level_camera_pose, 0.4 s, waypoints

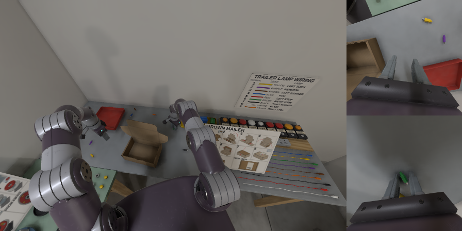R 11 835 593, 0 100 1, -70 -1 71, 28. L -442 687 415, 0 100 1, -83 0 55, 42. Base. Camera 849, 0 76 65, 100 0 0
R503709398500600501430499571028 L390672354500600501417500555042 B500500500

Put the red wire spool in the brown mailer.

R503702398500600501430500571028 L390672354500600501416499555042 B500499501
